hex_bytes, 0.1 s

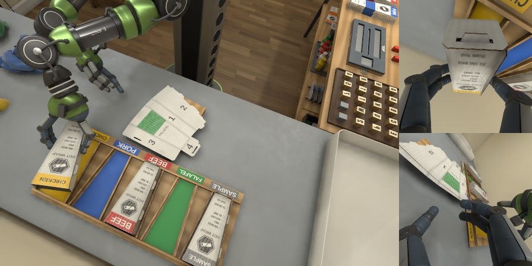R -250 577 440, 62 29 -73, -26 -80 -53, 39, tips 0 -60 144, 12 -1 140, -12 -5 137. L -326 565 231, -27 76 -60, 96 23 -15, 60, tips 0 46 145, 12 -31 146, -12 -32 146. Base. Camera 676, 6 89 44, 100 -7 0

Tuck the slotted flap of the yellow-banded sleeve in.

800800800800800800B0E8008008008008008008008008008097DD84F7FF86295DA3C800800800800800800800800800800800800
